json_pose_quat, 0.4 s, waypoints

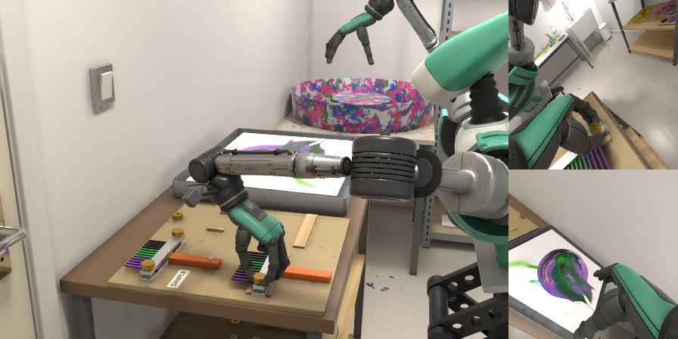R 423 -420 334, 0 0 -100, 100 0 0, 96, tips 15 -12 123, 21 106 124, 4 106 125, -13 107 122, -28 104 102. L 486 350 49, 0 0 -100, 99 -16 0, 17, tips 15 -30 124, 23 -62 125, 6 -63 124, -10 -42 56, -22 -41 51. Base. Camera 243 1273 577, 25 -91 -32, -96 -26 0
{"right": {"position": [0.423, -0.420, 0.334], "rotation": [0.000, 0.707, 0.707, 0.000], "gripper": 0.096, "thumb": [0.015, -0.012, 0.123], "index": [0.021, 0.106, 0.124], "middle": [0.004, 0.106, 0.125], "ring": [-0.013, 0.107, 0.122], "little": [-0.028, 0.104, 0.102]}, "left": {"position": [0.486, 0.350, 0.049], "rotation": [0.002, -0.760, -0.649, -0.001], "gripper": 0.017, "thumb": [0.015, -0.030, 0.124], "index": [0.023, -0.062, 0.125], "middle": [0.006, -0.063, 0.124], "ring": [-0.010, -0.042, 0.056], "little": [-0.022, -0.041, 0.051]}, "base": [0.000, 0.000, 0.000]}

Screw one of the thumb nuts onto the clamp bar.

{"right": {"position": [0.424, -0.420, 0.333]}, "left": {"position": [0.484, 0.350, 0.053], "rotation": [0.004, -0.564, -0.826, -0.001], "gripper": 0.021, "thumb": [0.015, -0.028, 0.124], "index": [0.023, -0.064, 0.125], "middle": [0.006, -0.066, 0.125], "ring": [-0.011, -0.042, 0.056], "little": [-0.021, -0.041, 0.051]}}
